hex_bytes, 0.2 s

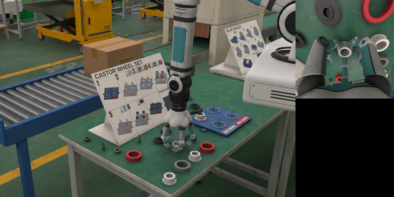R 119 699 1202, 0 100 0, -44 0 -90, 45, tips 0 -30 146, 29 -9 147, 18 25 147, -18 25 146, -29 -9 147. Base. Camera 722, 0 39 92, 100 -1 0

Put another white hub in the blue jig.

800800800800800800C4A8008218007DB80D8017EE7E68018127E9801823801801800800800
